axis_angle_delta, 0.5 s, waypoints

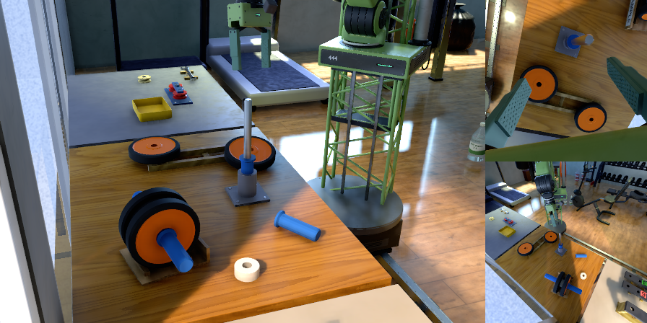R 967 35 332, 18 17 -97, 98 -15 15, 104. Base. Camera 2011 652 664, -76 -47 -44, -53 85 1

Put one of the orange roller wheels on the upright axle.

position: -2.5 -5.6 -4.8; rotation: -0.73 0.21 0.65 31.0
base: 0.0 0.0 0.0
